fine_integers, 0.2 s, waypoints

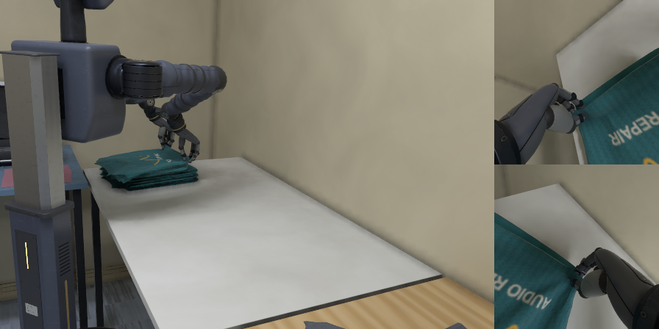R 588 -64 101, -10 7 -99, 82 -56 -12, 2, tips 15 42 123, 18 59 126, 5 58 125, -13 52 122, -28 53 109. L 714 122 101, -10 7 -99, -82 56 12, 2, tips 20 -40 124, 29 -56 126, 4 -57 126, -13 -49 122, -27 -51 109. Base. Camera -1016 -1005 603, 89 37 -27, 40 -92 5
58770,-6433,10088,-26811,-14198,878,168,1470,4156,12295,1766,5883,12570,450,5765,12521,-1259,5156,12201,-2788,5313,10913,71416,12244,10143,14437,-27203,-1646,166,2025,-3975,12373,2867,-5614,12603,395,-5667,12602,-1279,-4909,12193,-2722,-5054,10934,0,0,0

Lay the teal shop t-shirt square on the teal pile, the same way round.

60165,-7277,9103,-26721,-14139,950,43,1978,7062,10758,1970,3714,11663,467,4834,12077,-1248,5081,12173,-2780,5309,10914,72848,11481,9120,14422,-27177,-1817,0,1993,-7253,10661,1995,-3707,11745,470,-4502,12023,-1279,-4946,12193,-2715,-5050,10935,0,0,4
